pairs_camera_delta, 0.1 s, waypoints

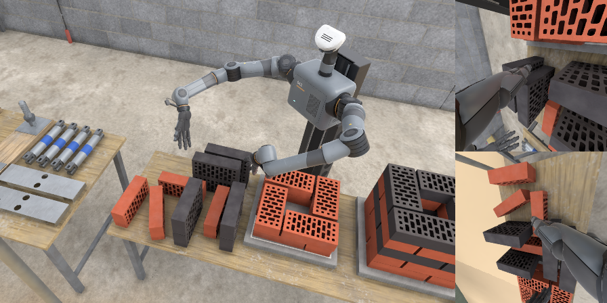R -188 -69 1547, 47 74 -49, -30 65 70, 26, tips 58 103 74, 33 143 96, 6 148 107, -22 144 97. L 55 97 1511, -82 44 37, -34 14 -93, 28, tips 58 -103 74, 33 -142 97, 6 -153 102, -22 -144 97. Base. Camera 1455, 5 -69 -72

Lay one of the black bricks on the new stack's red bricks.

R: position x=+0 y=+22 z=+8 rotation rx=+0.0 ry=-0.2 rz=-0.2 grip=+1 thumb thumb_x=+0 thumb_y=+0 thumb_z=+0 index index_x=+0 index_y=+0 index_z=+0 middle middle_x=+0 middle_y=+5 middle_z=-6 ring ring_x=+0 ring_y=+0 ring_z=+0 | L: position x=+1 y=+20 z=+10 rotation rx=+0.0 ry=-0.4 rz=-0.4 grip=+1 thumb thumb_x=+0 thumb_y=+0 thumb_z=-1 index index_x=+0 index_y=+0 index_z=+0 middle middle_x=+0 middle_y=-1 middle_z=-1 ring ring_x=+0 ring_y=+0 ring_z=+0 | base forward=+0 left=+0 turn_left=+0.0
